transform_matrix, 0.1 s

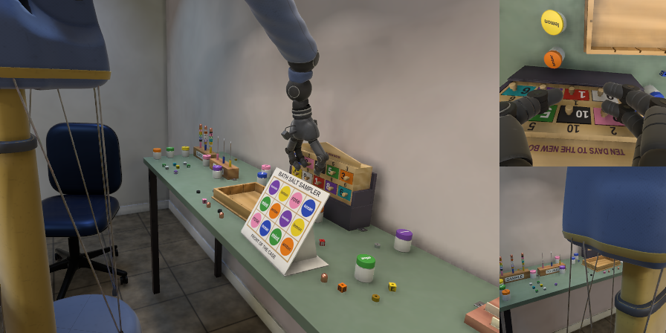R 570 -707 154, 25 -6 -97, 24 97 1, 60, tips 0 -42 167, 15 40 168, -15 41 168. Base. Camera -338 -1343 442, 68 68 -26, 72 -70 4
matrix: -0.937 0.240 0.254 0.570 0.233 0.971 -0.057 -0.707 -0.260 0.006 -0.966 0.154; gripper: 0.060; thumb: 0.000 -0.042 0.167; index: 0.015 0.040 0.168; middle: -0.015 0.041 0.168
base: 0.000 0.000 0.000

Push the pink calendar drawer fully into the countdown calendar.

matrix: -0.935 0.250 0.253 0.568 0.243 0.968 -0.060 -0.707 -0.260 0.006 -0.966 0.154; gripper: 0.066; thumb: 0.000 -0.046 0.174; index: 0.015 0.046 0.177; middle: -0.015 0.046 0.178
